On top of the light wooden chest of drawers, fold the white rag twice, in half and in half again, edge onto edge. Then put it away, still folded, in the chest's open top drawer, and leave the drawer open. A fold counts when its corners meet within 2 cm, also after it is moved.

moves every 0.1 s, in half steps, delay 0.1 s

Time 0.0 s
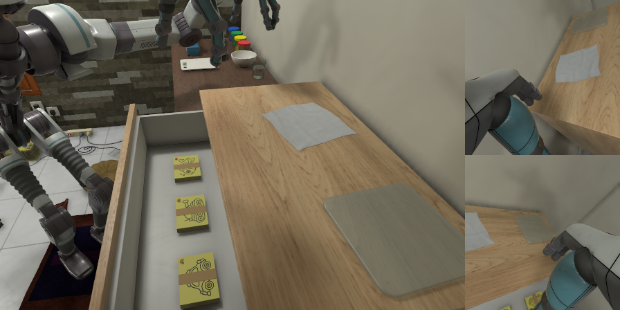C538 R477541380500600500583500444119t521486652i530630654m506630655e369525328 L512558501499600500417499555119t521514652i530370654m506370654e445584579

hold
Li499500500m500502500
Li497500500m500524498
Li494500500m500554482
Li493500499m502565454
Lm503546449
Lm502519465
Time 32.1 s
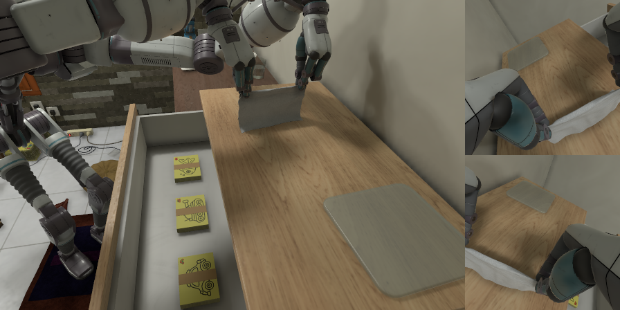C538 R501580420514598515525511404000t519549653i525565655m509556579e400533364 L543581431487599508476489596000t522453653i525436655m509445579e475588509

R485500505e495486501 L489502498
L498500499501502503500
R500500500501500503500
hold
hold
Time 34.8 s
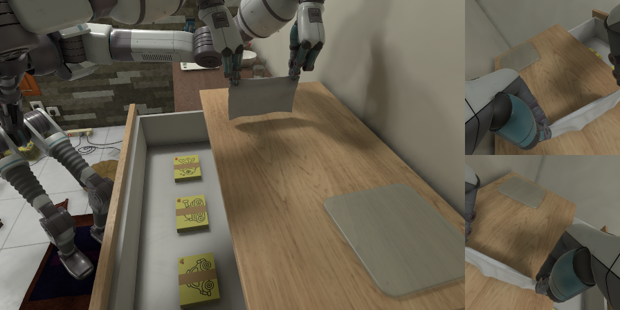C538 R498574423512598516521513403000t519549653i525565655m509556579e399528367 L540575433485598510479487597000t522453653i525436655m509445579e475582511

hold
hold
hold
hold
R501504491 L502504492
R504512481 L504510481
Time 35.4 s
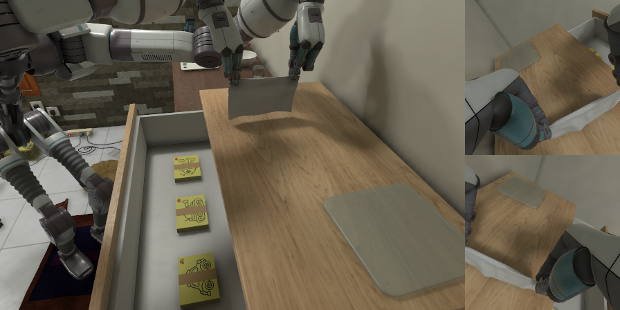C538 R498574423512598516521513403000t519549653i525565655m509556579e399528367 L540576433485598510479487597000t522453653i525436655m509445579e475583511

R506522466503500499500 L506522466
R509530454504500500500 L509532454504500500500
R509536445509500501500 L511538446509500501500
R510542443512500503500e489528456 L511540442512500500500
R511542442512500503500 L511540442512500503500
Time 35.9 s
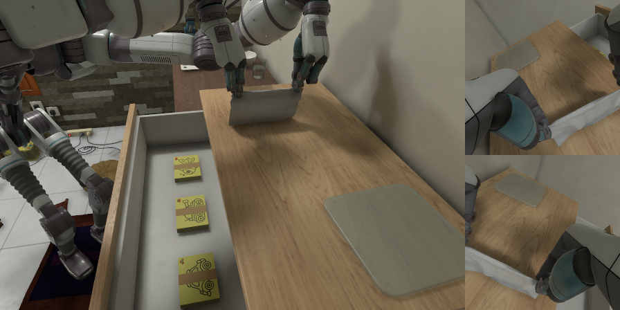C538 R500582413512597521521518404000t519549653i525565655m509556579e397535358 L542583423484598514479483596000t522453653i525436655m509445579e476583500

R510540443511500502500 L511540442511500502500
R510538443509500501500 L511540442507500500500
R511536442 L510538443
R512534444503500499500 L511534446503500499500
R510532448 L510532448
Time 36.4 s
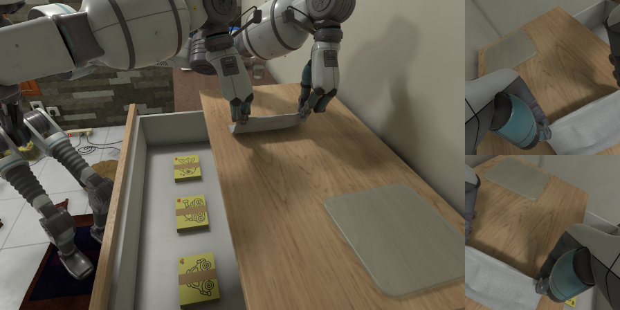C538 R504592397510596528521525405000t519549653i525565655m509556579e394543348 L545594407483596521480475595000t522454653i525436655m509445579e475581485

R508530451502500501500e489512479 L509530450
R508526456t507538482i508462480e493512484 L509526454t504463483i507536481
R506520462t505526488i505474487m500499503e491514483 L508518463t503473488i505525488m500500503
R507514469t504504497i501497497m500498509e493510489 L507512469t501494496i501501497m500500507
R503502479t503489500i498517501m500500510 L503504479t500509500i498486500m500501513
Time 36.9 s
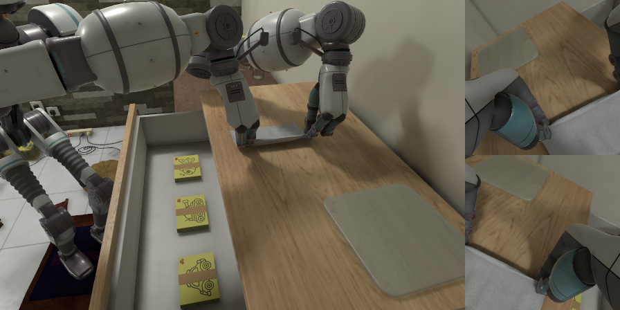C538 R506599385509595529520527406000t519549653i525566655m509555581e393546343 L548600395482596522480475595000t521453653i525435655m509445580e473578473

R500500488t503486501i498515500m500500508 L502504489t500512501i498484500m500502510
R502490497t502485501i498514500m500500506 L503488495t500514502i498484501m500500507
R499496502t500494500i499504499m500500503 L498494499t500506500i499494500
Rm500500502 Lt500501500i500499500
R501500498t499501500i500499500 Li500502500
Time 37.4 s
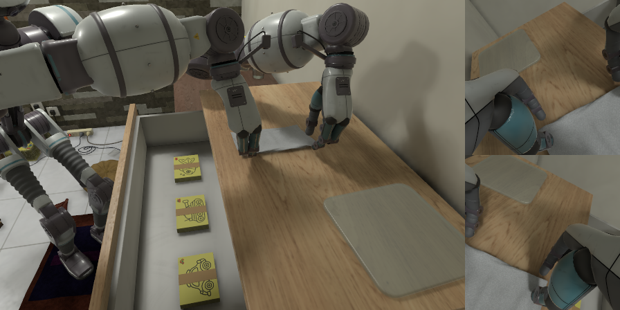C538 R506599383510595529520527406013t522534653i523582655m509554592e392547343 L548600393483596522479475595013t522465653i523418655m509446593e473578471

hold
Rt500501500
R499498502 L499498502
R497492510497500498500 L497490510497500501500
R497486521496500495500 L497486521496500502500
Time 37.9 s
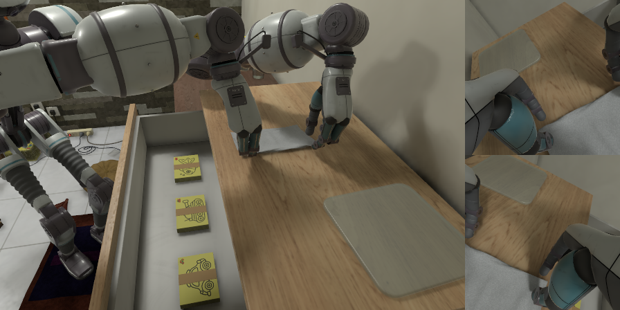C538 R506598383510595529520526406012t521535653i523581655m509554593e392546343 L548600393483596522479475595012t522465653i523420655m509445593e473578473

R496488542496500495500 L492488542496500502500
R494494557497500498500 L485496556496500502500
R495504560 L484506558497500501500
R496512549 L487512548
R497518528e507500511 L492518530
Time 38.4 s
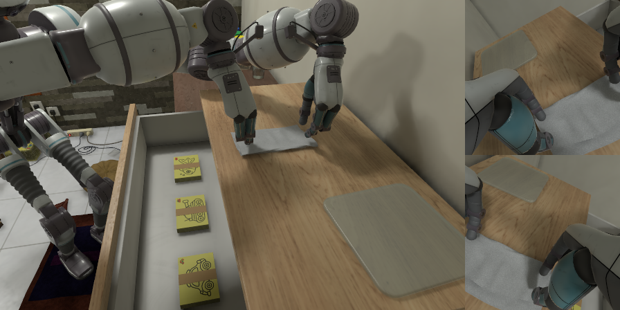C538 R505597394512596526521523405012t521536653i523581655m509554593e394545347 L545598403483597519480478595012t522465653i523420655m509445593e475585484

R496520514 L496520514
R498516508 L499516506
R499514506 L499514506
hold
hold
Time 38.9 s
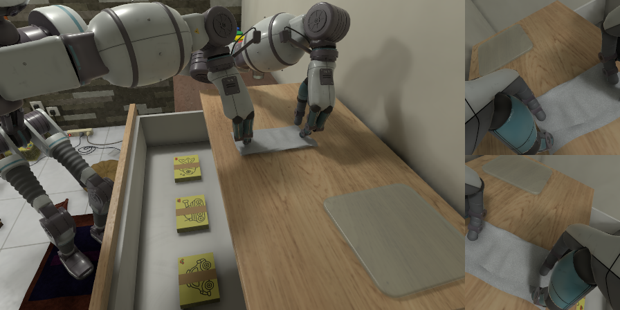C538 R504601399512596526521523405011t521536653i523581655m509554593e396546348 L544603408482597519480478595012t522465653i523420655m509445593e475590490

hold
hold
R500502507 L499502506
R498502515 L499502513i500499501
R498502520i500500501 L499502518i500498501
R497502517 L497502517
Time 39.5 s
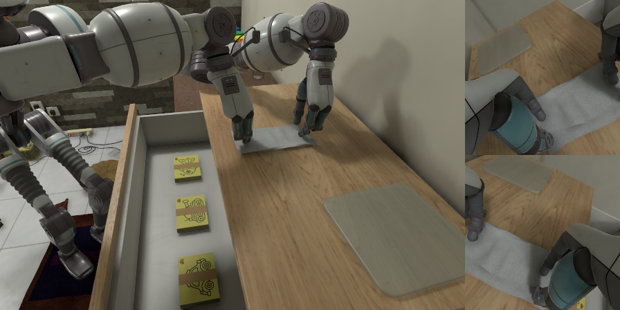C538 R504601401512596526521523405011t521536653i523580655m509554593e396546349 L543602410482597519480478595012t522465653i523420655m509445593e475591493

L498504511
Li499499500
Ri499501500 L502504501
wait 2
R502502501i500502500 L502502501
L502502501i500500499
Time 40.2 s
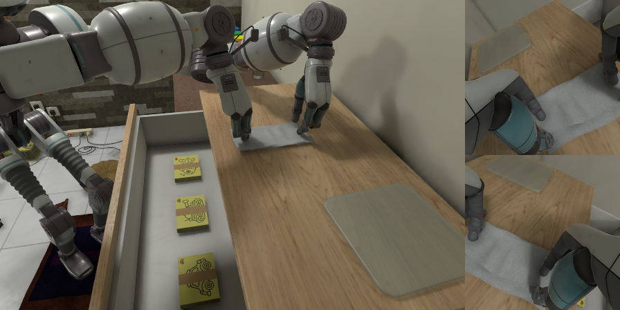C538 R503601403512596526521523405011t521536653i523580655m509554593e397546350 L543602412482597519480478595012t522465653i523419655m509445593e475591494

R499500506 L501502505
R498500511 L500502512
R499502513 L499500513
R497502512 L497500512
hold
Li500500501
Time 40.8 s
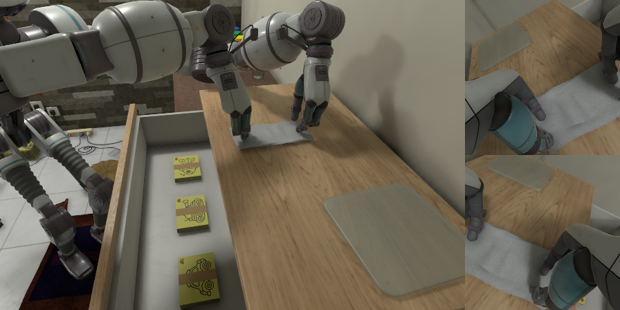C538 R503601405512596526521523405012t521536653i523581655m509555593e397546351 L542602415482597519480478595012t522465653i523420654m509445593e475592496

Ri499500499
hold
hold
R501500503i499500500 L499500502
R500498504 L500500504
R499498509 L499500509
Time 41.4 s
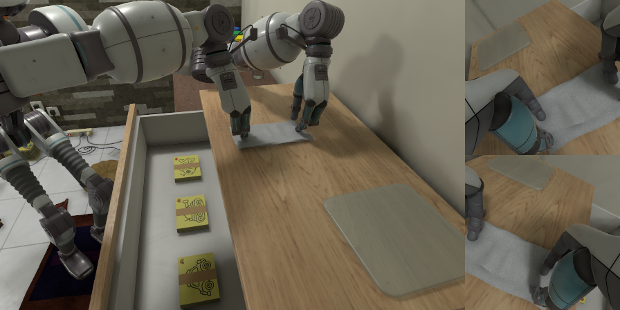C538 R503601406512596526521523405012t521536653i523581654m509555593e397546351 L542602415482597519480478595012t522465653i523420655m509445593e475592497

R497500512 L497500512
R499500509i500499500
hold
hold
hold
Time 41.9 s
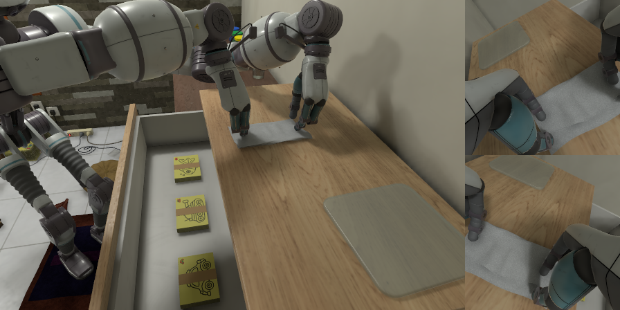C538 R502601408512596526521523405011t521536653i523580654m509554593e398546352 L542602417482597519480478595012t522465653i523420655m509445593e475593498

R500498500 L500498500
R499494502t500497500i500503500 L501494503t500501500i500499499
R501494503494500499500t500494500i499507500 L500494504494500499500t500504500i499495500
R500496504488500497500t500493500i499508500 L499496506488500497500t500507500i499492500
R500500512483502497500t500495500e506476525 L498500511483500497500
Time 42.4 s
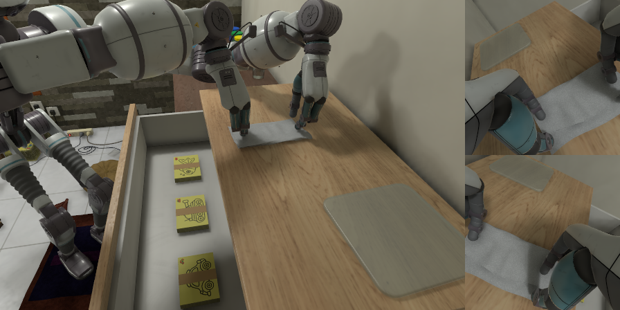C538 R502600408513597522521519404019t521531653i523586654m509555593e398544353 L542601417483597515480482596018t521468653i523415655m509445593e475594501

R499502513479502497500e508474530 L497502512479500497500t500504500
R499504513475500495500e513484533 L496504514479500497500e492532549
R499504513477500496500e512498526 L496506511479500497500
R500506512481500496500e514512520 L497506510480500498500
R500510507485500498500e514518515 L499508506485500498500
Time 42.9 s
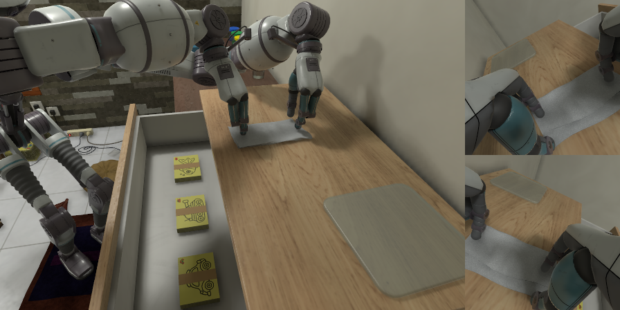C538 R502601410518598503521499402023t521528653i522589654m509555593e401542361 L541602419487599496479501598023t521472653i522412655m509445593e473603511

R501510503491500499500 L501510503
R501508503 L500508500
L498504499
hold
Rt500498500
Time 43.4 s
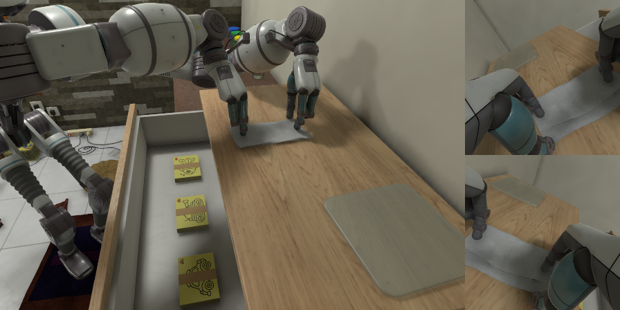C538 R502602411518598499521495402022t522529653i522589654m509555593e402544362 L541603420488599493479504598023t521472653i522412655m509445593e472605513

L502504501
Rt500500501i500499500 Lt500498500i500501500
R500504500t500501500 Li500502500
R501504503t500510498i501491498m500500497 L501502503t500497500
R500504504t501521495i503480495m500499496 Lt500494499i500505499m500500499
R500504504t502524494i504477494m500500496 L501502503t501485497i502514497m500500496
Rt503526491i504476492m500500496 L498502503t502476494i504523494m500501496
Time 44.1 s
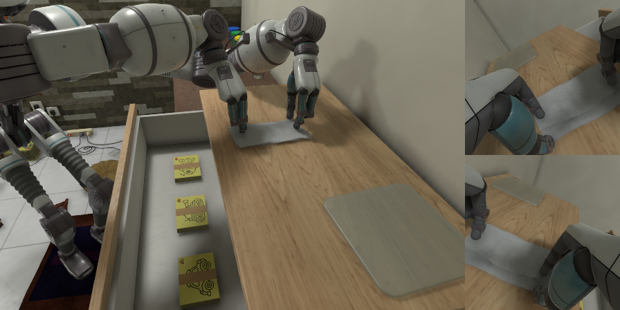C538 R502603412518598499521495402000t523547649i525570650m509554589e402544362 L541604420487599493479504598012t522465652i523419654m509445592e472605514

R501500503t502518494m500500496 L500502504t502476492i504523492m500500496
R499498502t498482505i497517505m500500503 L501500503t501487496i502512496m500500496
Ri497517505m499502504 Lt499518505i497482505m500500503
R500500500m499502504 Lt499518505m500500503
Rm500500503
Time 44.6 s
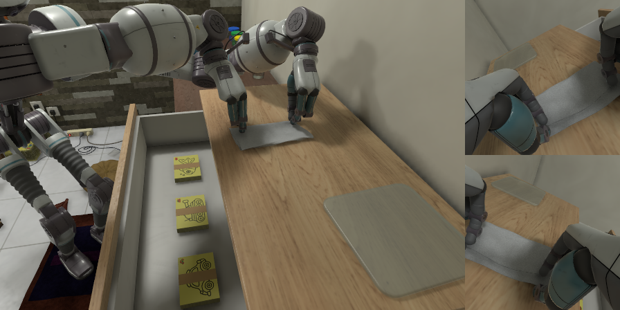C538 R502602412518598499521495402012t522537652i523582654m508556590e403544362 L541604421487599493479504598007t522461652i524421654m509446590e472605514

Rt500495501 Li499496501m500500503
Rt500495501 Lt499504501m500500502
hold
R500502500 L500502500t499503500
R502496501t499496501 L500498500
R501492498t499492501i499503500 L500492500t500504500i500498500
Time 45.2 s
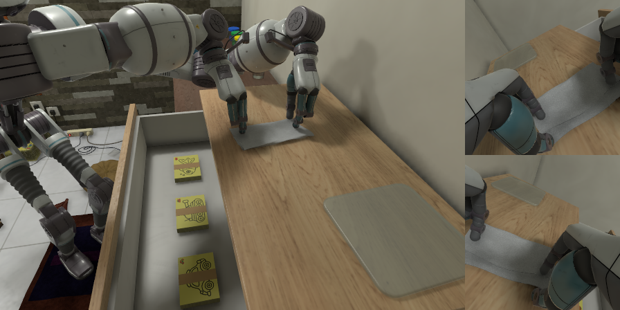C538 R502602412518598499521495402015t522534653i523583654m509555592e403544362 L541603421487599493479504598015t521467653i523417655m509446593e472605514

R502492492500496500500t500495500i500504500 L500490500500496500500t500506500i499496500
R502492485500492500500t500498499 L499492497499490502500t500503500
R502494480502488501500i500502500 L499496495499488502500
R503498479503486499500t500501500 L500498496500488500500i500499500
R504500477503488499500 L499500497500488500500
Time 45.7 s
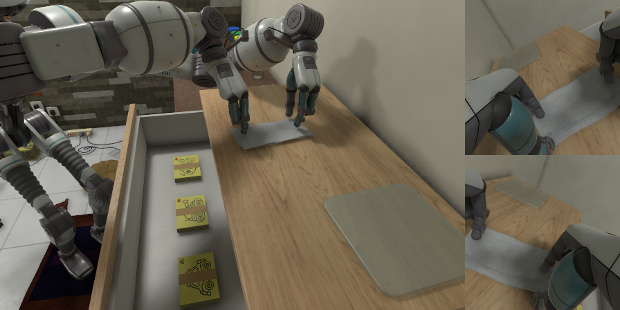C538 R503600409517598500526496404022t521528653i523587654m509555592e401543359 L540602420487599492474504596022t521472653i522413655m509446593e472605515

R503502479502488501500 L499502497500488500500
R502506485502492501500 L499506497500492500500
R501510494 L500510500500496500500
R501510498500498500500 L500510500
R500508500 L502508501
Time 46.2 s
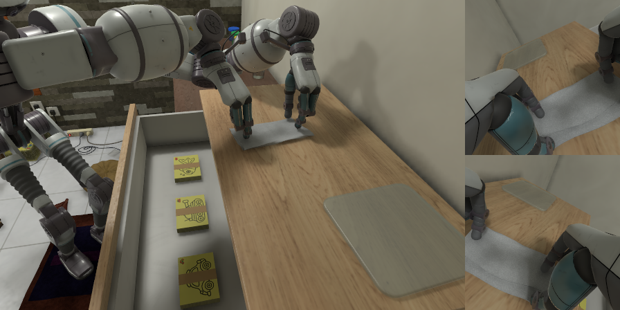C538 R503601405517598504534497406022t521528653i523587654m509555592e398544353 L540603420488599491465504594023t521472653i522413655m509446593e471606517

R500504500
L498504499t500499500
hold
hold
Rt500503500i500499500 Lt500498500i500503500
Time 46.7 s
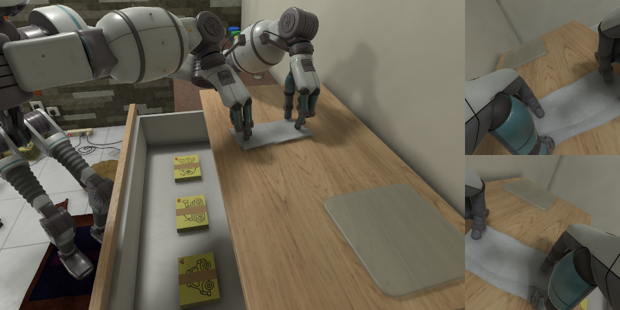C538 R503602405517598504535497406022t521529653i523587654m509555592e398545353 L540603420488599491465504594022t521471653i522413655m509446593e471607517

Rt500505500i500497500 Lt500495500i500505500
hold
Ri500497500 Lt501490498i501510498m500500499
Rt501509498i501493499 Lt502478494i503522493m500500496
Rt502521494i503480495m500500496 Lt502474492i504525491
R500502500t503530490i505472490 Lt501486496i502512496m500500496
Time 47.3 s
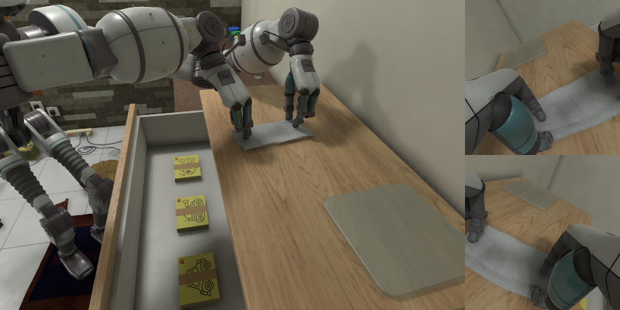C538 R503602405517598504535497406013t522535653i523582654m509555592e398545353 L540604420488599491465504594002t522459651i524427652m509446591e471607517

Rt499492502i499507502m500499500 Lt499516504i497483505m500500503
Rm500500504 L500498500
Lm500500503
Rt499493501 Lm500500502
Rt499496501 Lt500503501
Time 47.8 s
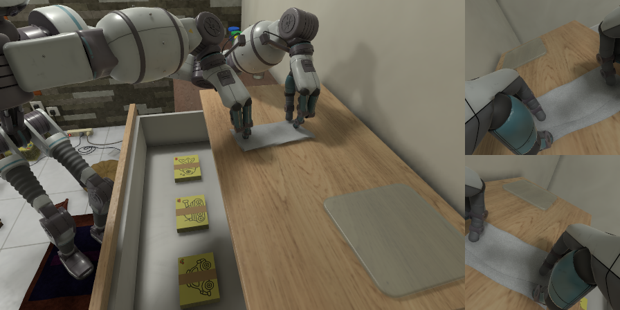C538 R503602405517598503535497406011t522537653i523581655m509555593e398545353 L540604420488599491465504594012t522464652i523419654m509446592e471607517

Rt499496501
hold
hold
R503504499
hold
Lt499502501
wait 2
R500504500502500501500 L501504498502500501500
R500506500503500502500t501503500i500498500 L503506499503500502500t500497500i500501500
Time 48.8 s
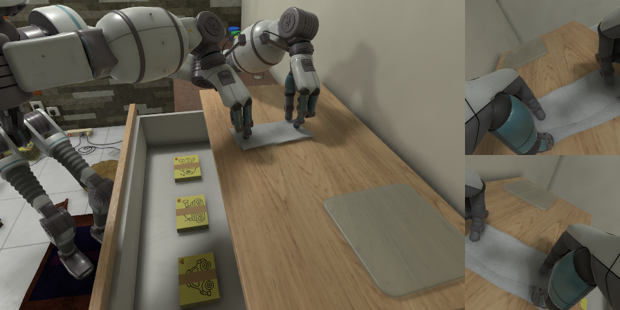C538 R503602405517598504535498406015t521533653i523582655m509555593e398545353 L540603419488599492465504594014t521466654i523418655m509446593e471606517

Rt501502500i500499500 Lt500498499i500499500
Rt502516496i502485496m500499498 Lt501485496i502513497m500500498
Rt502529491i504473491m500499496 Lt502473491i504525492m500501496
Rt503531488i505471488 Lt503469488i505530488
Rt502518493i503485494m500500496 Lt502480493i503518493m500500496
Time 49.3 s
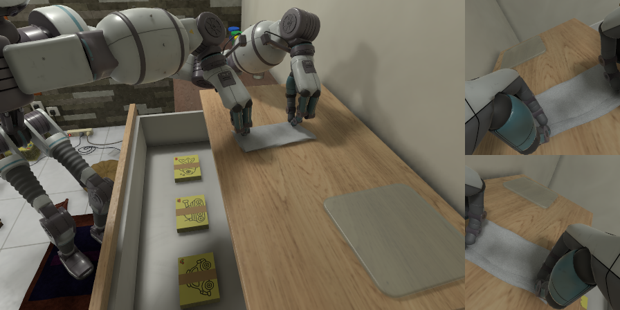C538 R504603405516599505535499406000t523551649i526565650m509554590e398546353 L541604419487599493465502594000t522449649i525434651m509446590e471606516

R500498500t499487504i498513504m500500503 Lt502489496i502510496m500500496
Rm500500503 Lt501493498i501506498m500500496
Rm500500504 L500500500t501497500i501503500m500500496
Rt500493502i499505502 Lt499514504i498488504m500500503
Rt499495501i499503501 Li498489503
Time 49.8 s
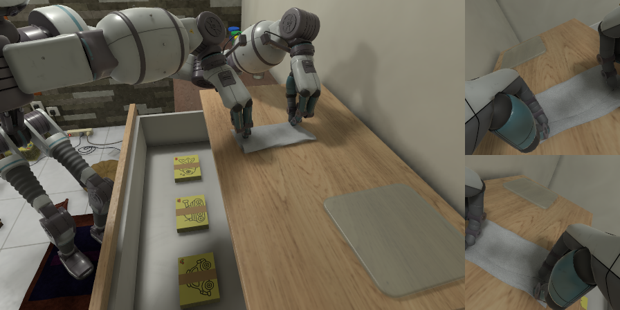C538 R504602405516599505535499406004t522541653i524577654m509554593e398545353 L540604419487599493465502594000t522451651i525431653m509446585e471606516

Rt499495501i499503501 Lm499499508
Rt499495501 Lt500507501i499496501m499499504
Ri499503501 Lt500505501m500500503
Lt500505501m500500501
Lt500505501
Rt500496500
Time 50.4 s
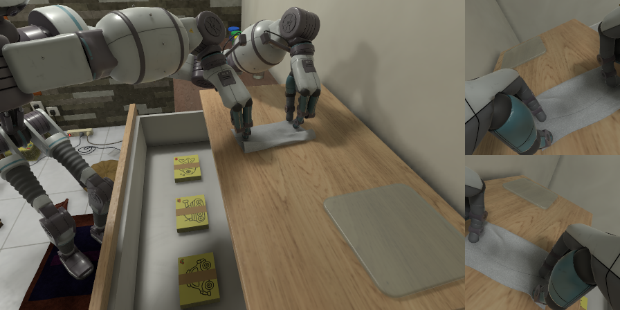C538 R504602405516599505535499406008t521538653i523579655m509554593e398545353 L540604419487599493465502594008t522462653i523421655m508446593e471606516

Li500501500
Ri500502500
hold
Ri500501500
Rt500495501i499505500 Lt499506500i499497499
Rt500491500i499510499 Lt499510500i499493499
